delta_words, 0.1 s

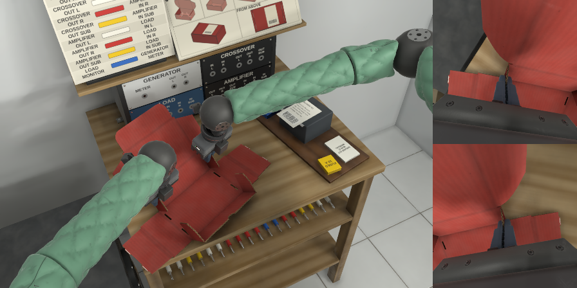R -77 908 811, -18 97 19, 69 -1 72, 2. L -214 911 667, -19 97 18, 69 0 73, 2. Base. Camera 968, -4 73 69, 100 6 0

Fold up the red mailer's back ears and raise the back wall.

R right 13 down 4 near 12 tipaway 13 tipleft 14 close 2 L right 11 down 3 near 12 tipaway 13 tipleft 14 close 2 B500500500
